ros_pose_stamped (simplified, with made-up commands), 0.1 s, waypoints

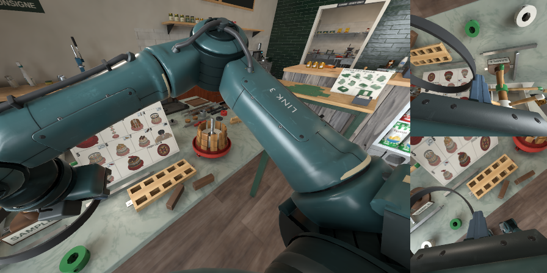R 381 65 247, 42 -16 -89, -28 -96 4, 0. L 430 254 246, 43 -10 -90, 26 97 2, 0. Base. Camera 106 -45 528, 71 -42 -57, -51 -86 0
right_pose: {position: {x: 0.3808, y: 0.0650, z: 0.2472}, orientation: {x: 0.963, y: -0.134, z: 0.227, w: 0.051}}
right_gripper: {position: 0.0000}
left_pose: {position: {x: 0.4295, y: 0.2539, z: 0.2464}, orientation: {x: 0.128, y: 0.965, z: -0.021, w: 0.228}}
left_gripper: {position: 0.0000}
base: {forward: 0.0000, left: 0.0000, turn_left: 0.000}

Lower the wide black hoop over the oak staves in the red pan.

right_pose: {position: {x: 0.3817, y: 0.0728, z: 0.2493}, orientation: {x: 0.964, y: -0.130, z: 0.229, w: 0.035}}
left_pose: {position: {x: 0.4261, y: 0.2449, z: 0.2476}, orientation: {x: 0.134, y: 0.964, z: -0.034, w: 0.227}}
base: {forward: 0.0048, left: -0.0153, turn_left: 0.003}
